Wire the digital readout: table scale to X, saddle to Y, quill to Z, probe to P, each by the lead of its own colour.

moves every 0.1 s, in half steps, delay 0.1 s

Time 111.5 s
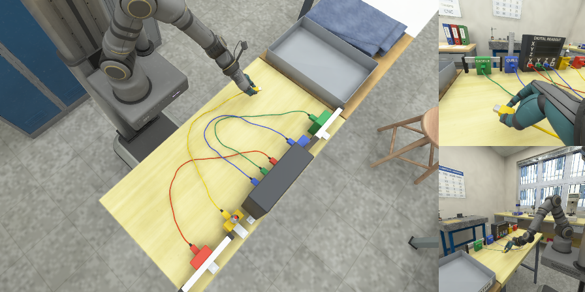C568 R535702385564576510515500401006t513525605i513550605m505537557e448610393

R458470338500554500500m500500498
R458480335499554502500
R457488332499554502500m500500498
R457494332499554502500
R457498332500556500500m500500498
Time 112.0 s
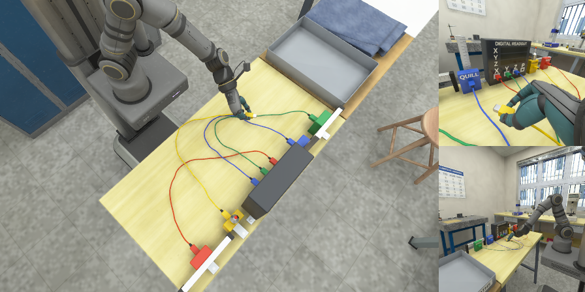C568 R527698353563577486479500402006t513525605i513550605m505537555e445609389

R459502331498556499500
R459508331498556499500
R459514331497554500500
R462522336499550502500
R467530343500546500500
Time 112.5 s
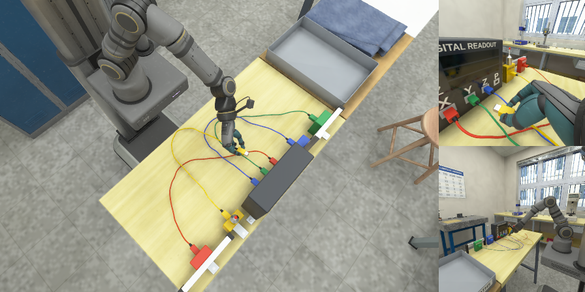C568 R520699323555576466448500415006t513525605i513550605m505537553e450612382

R478534364500536500500e551550451
R492532394498524499500
R501526430
hold
hold
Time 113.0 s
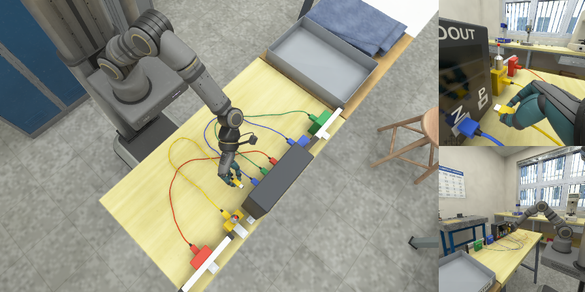C568 R517706299547576456432499427006t513525605i513550605m505537553e460622373

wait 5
R500500500
R499500502
hold
hold
hold
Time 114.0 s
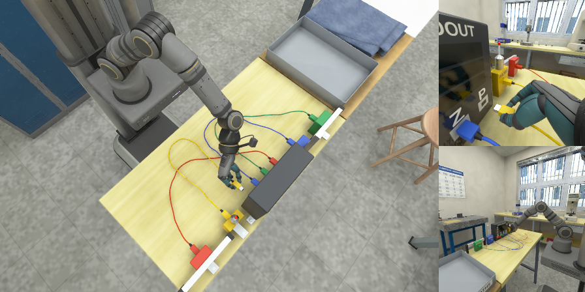C568 R517706299547576455432499427006t513525605i513550605m505537553e460622372

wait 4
R506500492503502503500
R513500485506502502500
R518500478
R519498477507502501500
R517498480t502514495m500501499
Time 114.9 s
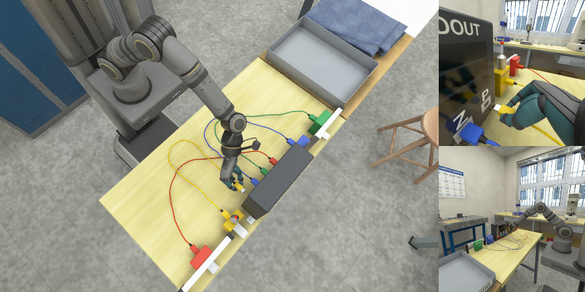C568 R519706297546578457431500427006t513525605i513550605m505537553e461624370

R514500483
R513500485
R513500487
R513498487
R510498488
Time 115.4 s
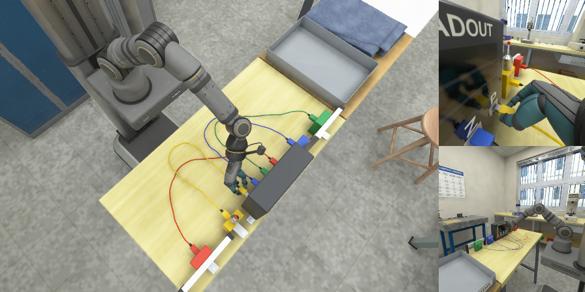C568 R522706294545579458431501428006t513525604i513550605m505538553e462626368

R508498491
hold
hold
hold
R507500495t504517495i503483494m500500501
R509500495500502500500t505528488i505473486
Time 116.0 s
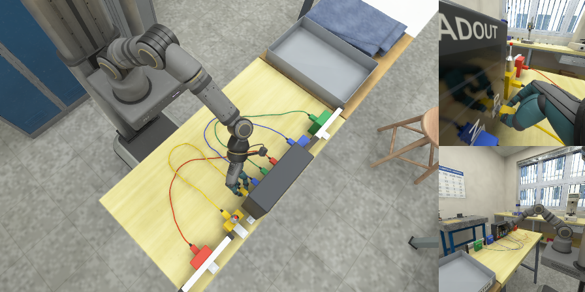C568 R523706293545579458431501428006t512526604i513551605m505538553e463627368

R515502494t507534482i508467480
R518502494500504500500i507466479
R519500493500504500500t507534482
R521500494t507533483m500500499
R522502492
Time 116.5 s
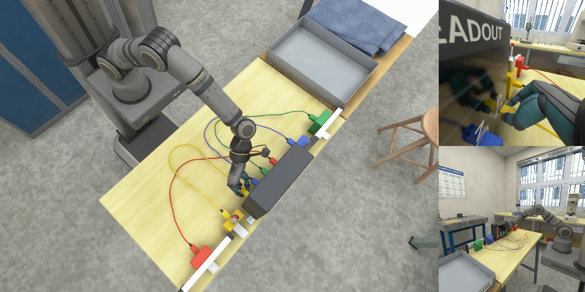C568 R524705292543579457429501430004t511528603i513551605m505538553e464629367

R523502491500502497500
R522502489t506532483i508465479
R522502489
hold
R515502494
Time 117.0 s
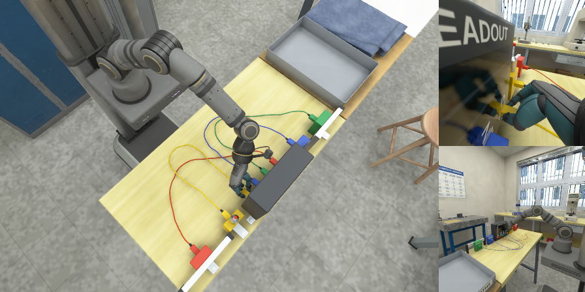C568 R525706292543579456427501431004t510528603i513552606m505538552e465630366

R511502496500496500500
R503502500500494500500
R497502500500492500500
R490502500498490499500
R490502500
hold
